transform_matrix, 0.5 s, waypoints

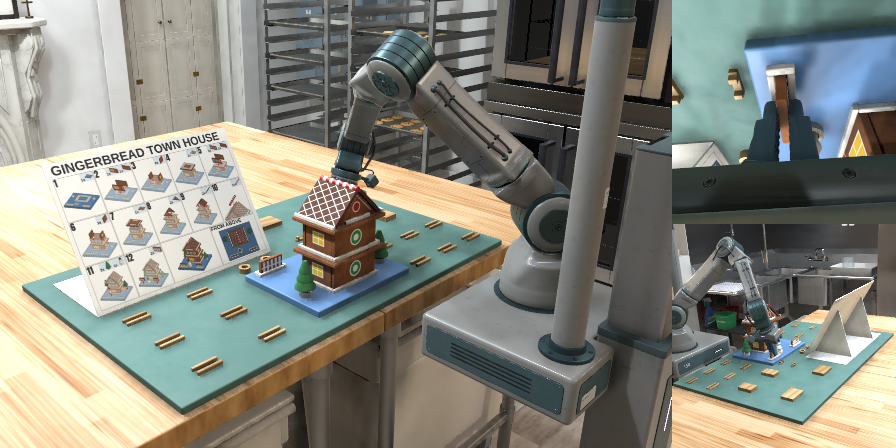R 518 112 958, -1 37 -93, -100 -2 0, 7. Base. Camera -483 1089 1547, 66 -66 -37, -71 -71 0
matrix: 0.018 -1.000 -0.010 0.518 -0.927 -0.020 0.375 0.112 -0.375 0.003 -0.927 0.958; gripper: 0.007
base: 0.000 0.000 0.000

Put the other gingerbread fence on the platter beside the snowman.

matrix: 0.014 -1.000 -0.009 0.518 -0.927 -0.017 0.375 0.111 -0.375 0.003 -0.927 0.963; gripper: 0.019
